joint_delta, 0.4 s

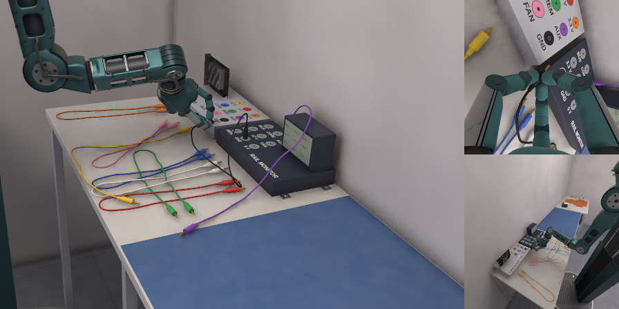R joints 37 1 97 39 -91 28, 477 -162 69, 69 -20 -70, 10 -93 36, 8, tips 0 -13 152, 8 4 151, -12 7 152. Torso joints 779. Base. Camera -589 -1072 677, 71 54 -45, 63 -77 6

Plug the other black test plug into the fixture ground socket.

R493509481484569566492t500502498i500500500m503498499
